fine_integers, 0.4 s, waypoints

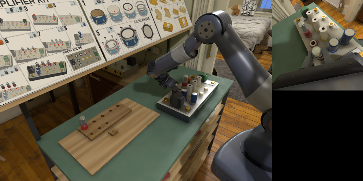R 575 -47 113, -1 -71 -71, -100 2 0, 32. Base. Camera -27 611 647, 71 -46 -54, -56 -83 -2
57467,-4684,11292,17466,-17717,7187,3155,0,0,0

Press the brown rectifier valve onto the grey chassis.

57457,-4648,10227,17474,-17719,7191,1859,5,-2,0
